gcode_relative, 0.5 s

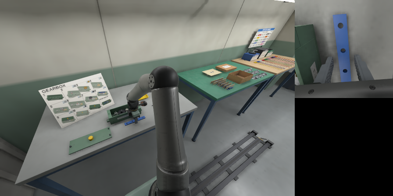R 526 -38 14, 0 0 -100, -100 0 0, 41. Base. Camera 10 112 651, 70 -35 -62, -45 -90 0

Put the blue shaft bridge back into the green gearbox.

G91 G1 X-0.2 Y-0.2 Z-0.5 A0.0 B0.0 C0.0 S1.3
